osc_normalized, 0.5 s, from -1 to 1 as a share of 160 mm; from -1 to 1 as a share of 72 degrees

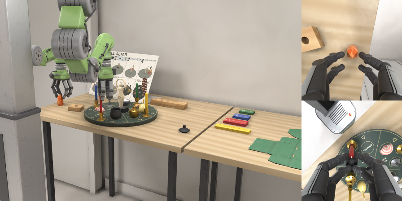R 398 -63 131, 0 0 -100, 63 77 0, 10, tips 19 -13 146, 18 13 146, -18 8 145, -18 -7 145. L 525 341 55, -1 -1 -100, -7 100 -1, 34, tips 19 25 147, 18 -26 147, -18 -26 147, -18 26 147. Base. Camera -887 -1063 563, 83 49 -27, 51 -86 1

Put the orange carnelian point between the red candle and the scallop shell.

[0.000, 0.003, 0.136, 0.000, 0.000, 0.000, 0.54, 0.000, -0.057, 0.001, 0.000, 0.060, 0.001, 0.000, 0.087, 0.009, 0.000, -0.084, 0.007, -0.004, 0.000, -0.049, 0.004, -0.002, 0.000, 0.89, 0.000, -0.128, -0.060, 0.000, 0.174, -0.086, 0.000, 0.178, -0.083, 0.000, -0.179, -0.083, 0.000, 0.000, 0.000]
